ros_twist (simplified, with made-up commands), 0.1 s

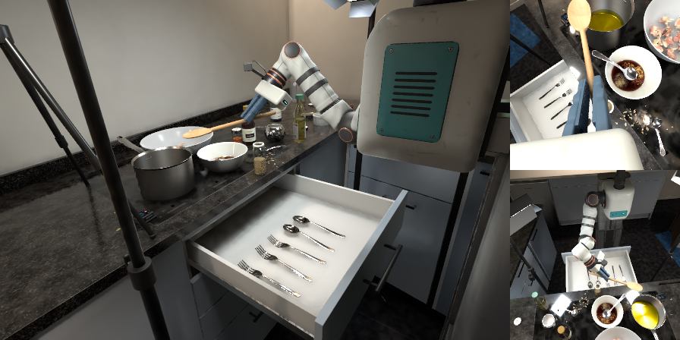R 535 -150 384, 39 59 -70, 90 -39 17, 10. Camera -32 482 598, 59 -68 -42, -77 -63 -7

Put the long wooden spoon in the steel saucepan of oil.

twist: {linear: {x: 0.167, y: 0.096, z: 0.055}, angular: {x: -0.63, y: -0.14, z: 0.21}}
gripper: {position: 0.000}
